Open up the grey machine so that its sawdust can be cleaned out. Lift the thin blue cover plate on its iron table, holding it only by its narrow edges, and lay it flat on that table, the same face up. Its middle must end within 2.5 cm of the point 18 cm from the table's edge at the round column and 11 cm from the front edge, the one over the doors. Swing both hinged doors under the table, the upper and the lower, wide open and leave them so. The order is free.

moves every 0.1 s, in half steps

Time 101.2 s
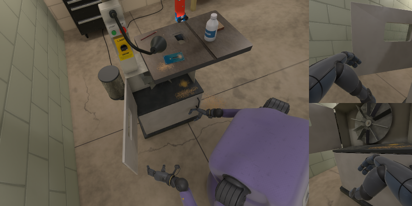C557 R550820412427562471449480584052t517507606i526574606m507574606e664782389 L477780301466570563594527520082t517511604i526408607m507408607e548773212

R583538552492530486500 L555580467488470507500e621538534
R581538556491530485500 L556574466487470506500e617526539
R579538560491530485500 L548562471487474506500e596516538
R575536566492532484500 L537546480489480505500e566510532
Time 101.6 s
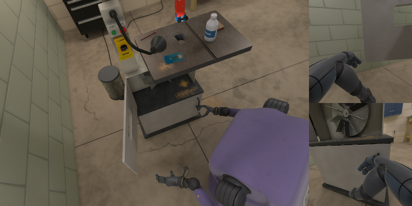C557 R568829425429568482468491594052t517507606i526574606m507574606e673781383 L489796294451573547587534537082t517511604i526408607m507408607e574779219

R565536573492534484500 L520524490494488501500
R555534574492532484500
R540526569494528487500
R525518557495522489500 L501496497
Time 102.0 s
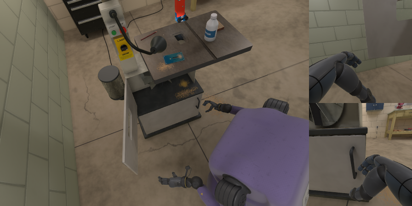C557 R580836442434575495491499600052t517507606i526574606m507574606e672782382 L491800293448574543584535541082t517511604i526408607m507408607e578780222

R513508532496512493500
R505500511
hold
L500498500
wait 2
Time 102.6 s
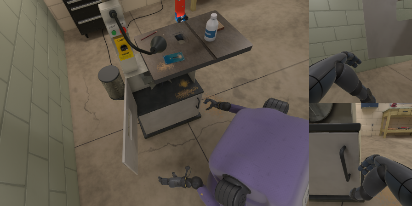C557 R582838446436577497496501600052t517507606i526574606m507574606e670783383 L491800293448574543584535540082t517511604i526408607m507408607e578780222

R499496498
R496496498 L501496497
hold
R499498498
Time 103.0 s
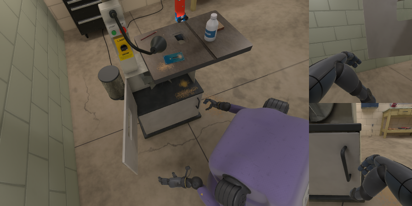C557 R581838446436577497496501600052t517507606i526574606m507574606e670783383 L491800293448574543584535541082t517511604i526408607m507408607e578780222

hold
hold
R475500508
R451504516503500501500
R442506512503498501500
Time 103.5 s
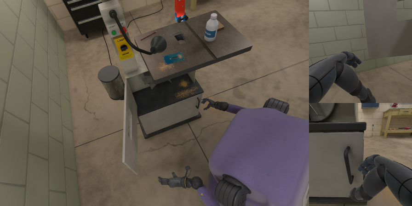C557 R577838447436577497496500600052t517507606i526574606m507574606e664784384 L491800292448574543584535541082t517511604i526408607m507408607e578780221

R444508501
R448510492500498500500
R456512485500498500500e458508500
R469506476
